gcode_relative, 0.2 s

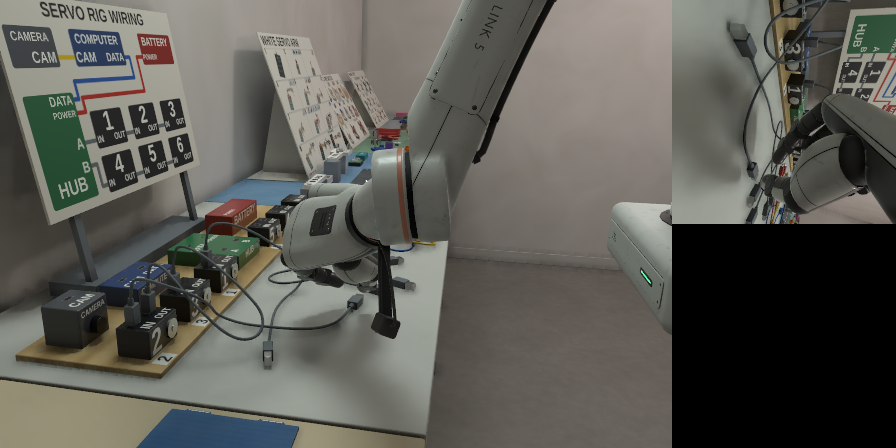R 541 62 56, -13 -80 -58, 99 -16 0, 2, tips 30 46 177, 30 86 177, 8 53 98, -14 52 85, -30 52 79. Base. Camera 396 795 344, 21 -94 -28, -98 -22 1

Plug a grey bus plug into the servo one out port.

G91 G1 X-0.6 Y-7.0 Z-17.2 A-3.8 B0.8 C0.4 S2.3
